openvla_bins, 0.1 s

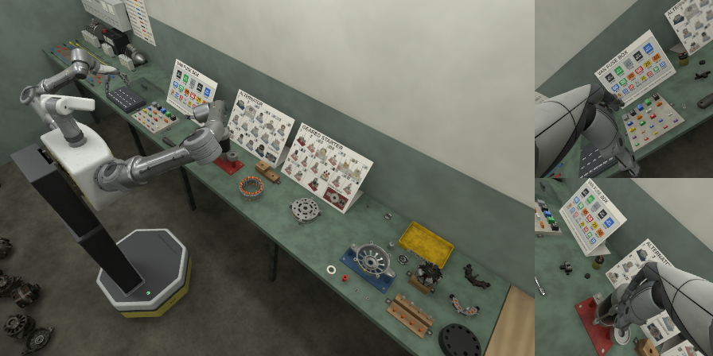R -271 -231 1531, -2 65 76, 25 -73 64, 0, tips 18 39 122, 19 62 123, 7 48 70, -11 46 62. L -839 -507 1679, -1 65 76, -68 55 -49, 104, tips 9 10 133, 25 -112 135, 6 -113 135, -11 -113 131. Base. Camera 1254, 2 -65 -76

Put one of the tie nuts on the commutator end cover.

128 129 129 128 128 128 0 128 128 128 128 128 128 128 128 128 128 128 128 128 128 128 128 128 128 255 128 128 128 128 128 128 128 128 128 128 128 128 128 128 128
